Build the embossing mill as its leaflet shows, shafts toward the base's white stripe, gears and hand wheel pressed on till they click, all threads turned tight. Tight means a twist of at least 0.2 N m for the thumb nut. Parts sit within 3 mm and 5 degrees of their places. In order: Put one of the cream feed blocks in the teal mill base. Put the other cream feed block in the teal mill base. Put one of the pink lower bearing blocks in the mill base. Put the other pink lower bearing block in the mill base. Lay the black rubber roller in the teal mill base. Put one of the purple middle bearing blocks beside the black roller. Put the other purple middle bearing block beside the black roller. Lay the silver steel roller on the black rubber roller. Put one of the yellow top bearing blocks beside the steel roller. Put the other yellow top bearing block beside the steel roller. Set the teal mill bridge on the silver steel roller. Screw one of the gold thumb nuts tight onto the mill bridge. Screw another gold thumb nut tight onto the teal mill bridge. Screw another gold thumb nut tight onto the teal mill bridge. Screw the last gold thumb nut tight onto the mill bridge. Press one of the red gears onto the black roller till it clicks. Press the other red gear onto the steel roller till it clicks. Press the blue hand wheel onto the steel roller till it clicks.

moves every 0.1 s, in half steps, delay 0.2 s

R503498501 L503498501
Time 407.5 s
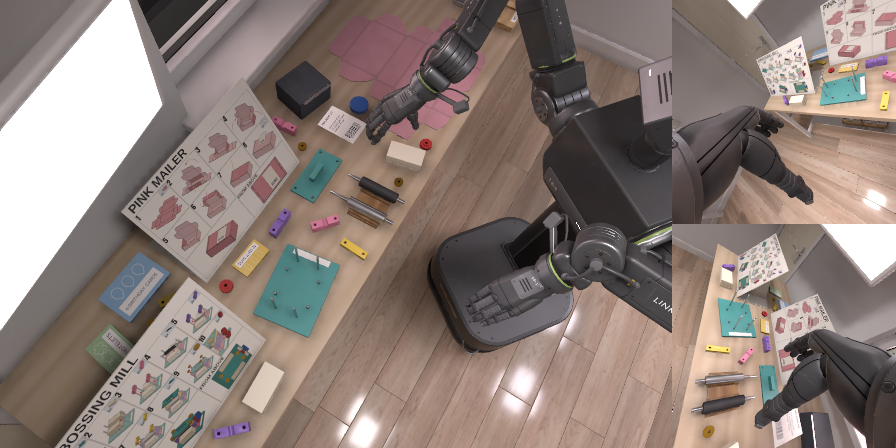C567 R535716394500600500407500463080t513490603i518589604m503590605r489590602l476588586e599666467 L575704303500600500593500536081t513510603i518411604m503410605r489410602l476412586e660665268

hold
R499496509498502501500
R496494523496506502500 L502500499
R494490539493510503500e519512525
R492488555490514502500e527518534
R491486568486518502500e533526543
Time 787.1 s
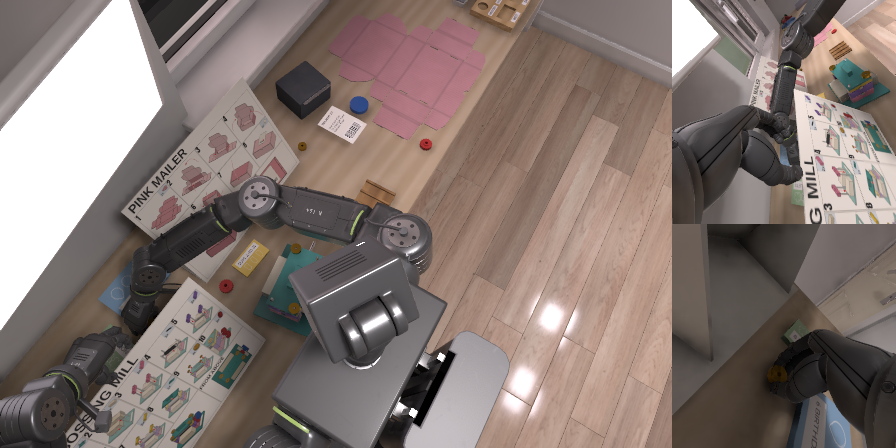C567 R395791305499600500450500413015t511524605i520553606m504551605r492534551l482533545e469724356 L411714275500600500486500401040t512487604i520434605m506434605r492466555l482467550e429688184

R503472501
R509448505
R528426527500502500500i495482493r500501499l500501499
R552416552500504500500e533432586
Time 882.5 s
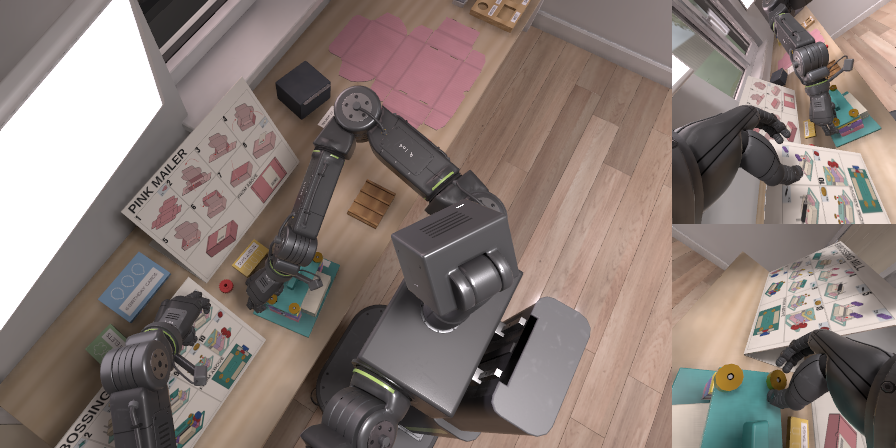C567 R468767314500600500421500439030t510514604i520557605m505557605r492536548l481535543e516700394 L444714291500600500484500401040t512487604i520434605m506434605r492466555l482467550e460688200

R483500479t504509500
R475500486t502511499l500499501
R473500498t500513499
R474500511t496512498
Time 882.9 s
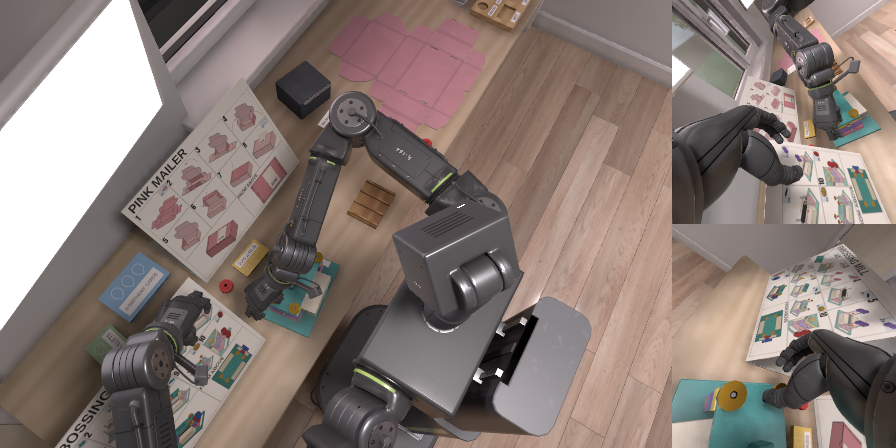C567 R467766310500600500421500439032t516512605i520557605m505558605r492535549l481535544e513700391 L444714291500600500484500401040t512487604i520434605m506434605r492466555l482467550e460688200

R480500521t493509498
R488500529t491503499
R501500530t491497500e516492517
R511500528t493493501e515492515
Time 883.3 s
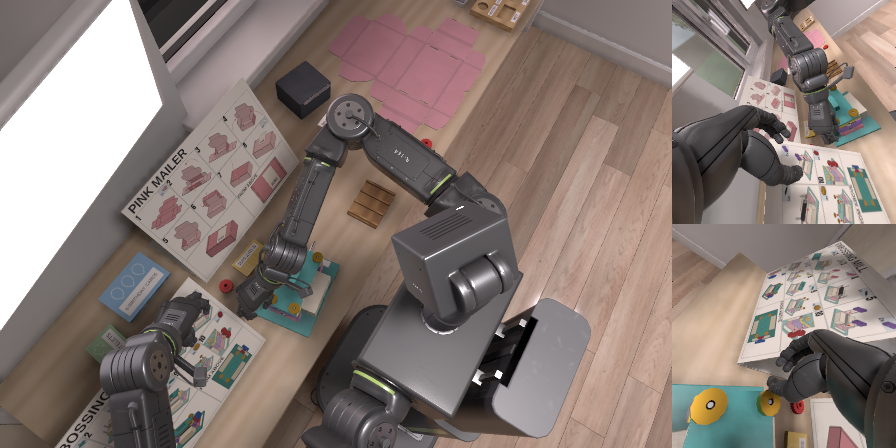C567 R463766311500600500421500439016t517528602i520557605m505558605r492535549l481534545e512700390 L444714290500600500484500401040t512487604i520434605m506434605r492466555l482467550e460688200

R522500521t495490502
R527500513t498488502
R529502503t501488502
R527500493t503489502
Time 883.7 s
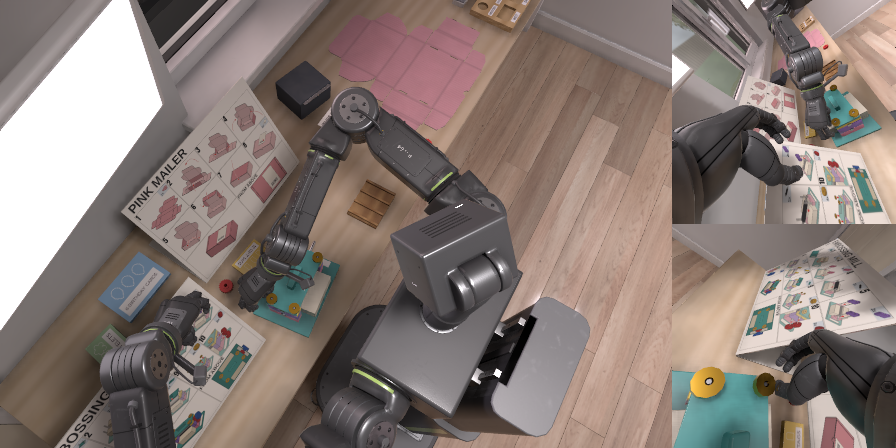C567 R464766315500600500421500439018t508527602i520557605m505558605r492535549l481534545e515699393 L444714291500600500484500401040t512487604i520434605m506434605r492466555l482467550e460688200

R523500482t505492501
R514498477t506496501
R503500475t505500500
R495500476t504503500
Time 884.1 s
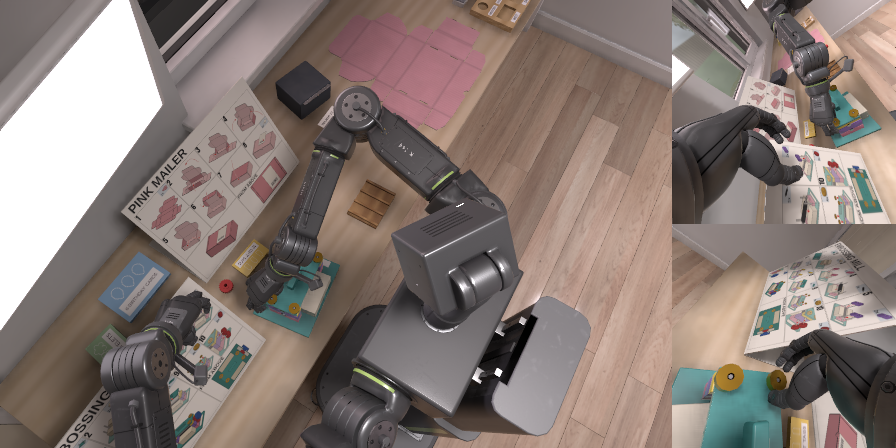C567 R468767314500600500421500439032t509513604i520557605m505558605r492535549l481534545e516700394 L444714291500600500484500401040t512487604i520434605m506434605r492466555l482467550e460688200

R484500483t503506500
R478498489t502509500
R476500499t500512499
R475500508t497513499
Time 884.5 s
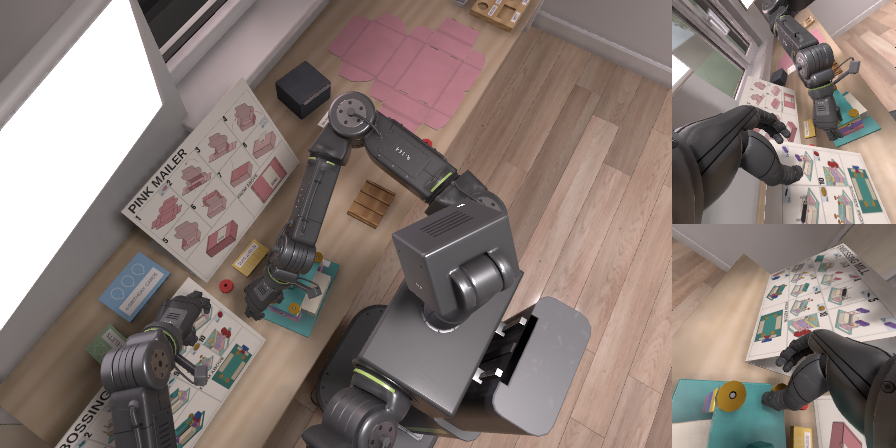C567 R467767310500600500421500439036t516509605i520557605m505558605r492535549l481534545e513701391 L444714291500600500484500401040t512487604i520434605m506434605r492466555l482467550e460688200

R482500509t494512498
Rt490510498
hold
Rt491500500
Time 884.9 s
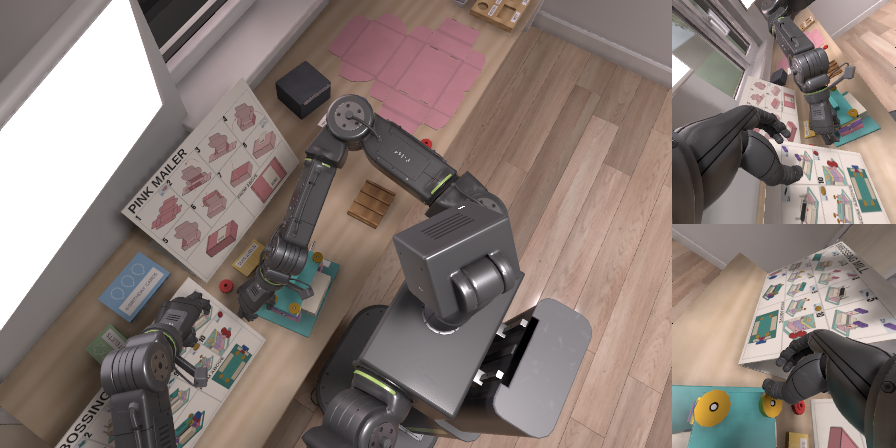C567 R463767310500600500421500439021t520524603i520557605m505558605r492535549l481534545e512700389 L444714290500600500484500401040t512487604i520434605m506434605r492466555l482467550e460688200

Rt493497501
R503500503t494495501
Rt496493501
R501500508t497492501
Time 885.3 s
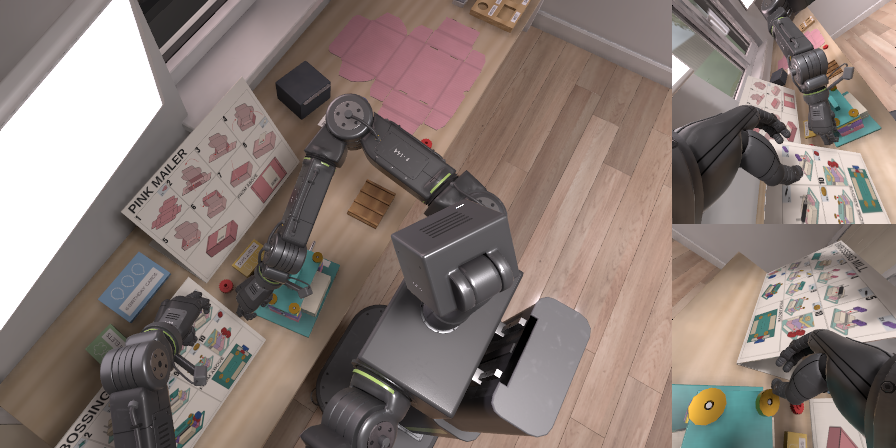C567 R463767310500600500421500439017t512527602i520557605m505558605r492535549l481534545e512700390 L444714291500600500484500401040t512487604i520434605m506434605r492466555l482467550e460688200

R502500514t498491501
R503500518t499490501
R503502518t499489502
R505502517t500488502
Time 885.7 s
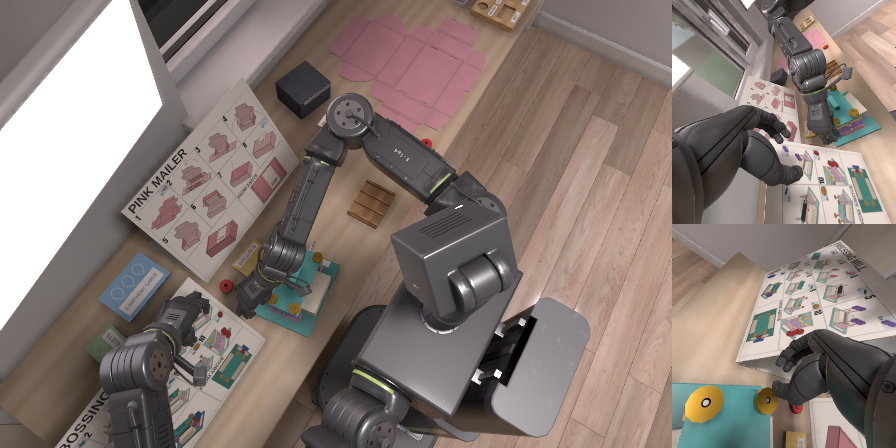C567 R462767311500600500421500439019t510526602i520557605m505558605r492535549l481534545e512700390 L444714291500600500484500401040t512487604i520434605m506434605r492466555l482467550e460688200

R509502516t501487502e507494506
R513502512t503488501
R515500511t504490501
R515500509t505493501
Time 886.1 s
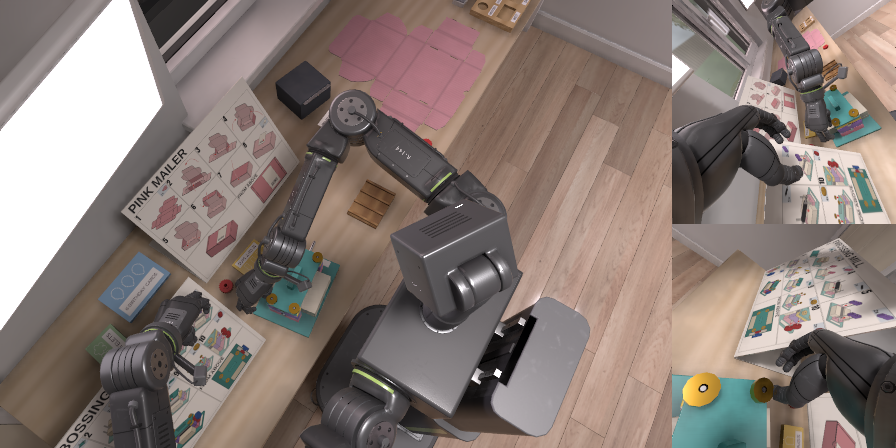C567 R462767314500600500421500439025t509519604i520557605m505558605r492535549l481534545e514700392 L444714291500600500484500401040t512487604i520434605m506434605r492466555l482467550e460688200

R516498508t506496501
R517498504t506499501
R517498500t505502500
R514500497t503504500
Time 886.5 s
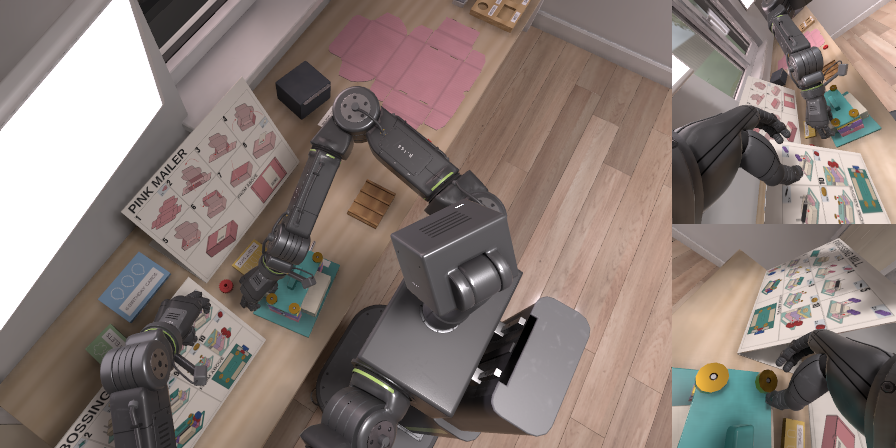C567 R465767316500600500421500439033t512512604i520557605m505558605r492535549l481534545e516699393 L444714291500600500484500401040t512487604i520434605m506434605r492466555l482467550e460688200

R516500496t502505500
R515500494t503506499
R513500490t504506499
R510500487t504507499
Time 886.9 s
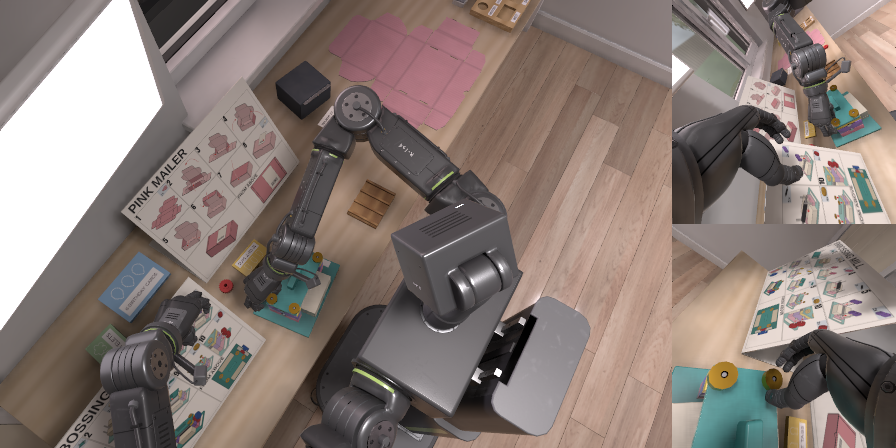C567 R467767315500600500421500439031t512514605i520557605m505558605r492535549l481534545e516699394 L444714291500600500484500401040t512487604i520434605m506434605r492466555l482467550e460688200

R507500484
R504500483t504508499
R502500484t504509499
R498500486t504511499
